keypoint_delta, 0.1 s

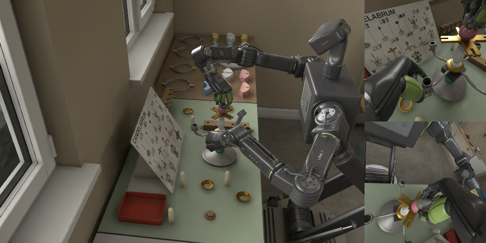R 153 819 1310, 0 100 0, 72 0 -70, 26, tips 15 26 124, 24 67 126, 6 67 125, -10 40 66, -21 39 60. L 139 945 1192, 23 85 47, 89 0 -45, 11, tips 15 -29 124, 15 -66 125, 7 -45 63, -10 -43 56, -22 -42 51. Base. Camera 1106, -1 57 82, 100 2 0

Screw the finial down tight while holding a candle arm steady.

R500501501505500498496500501t500499500i500499500m500495500r500500500l500500500 L500500500490500505510500495t501487497i502512497m500500500r500500500l500500500 B500500500
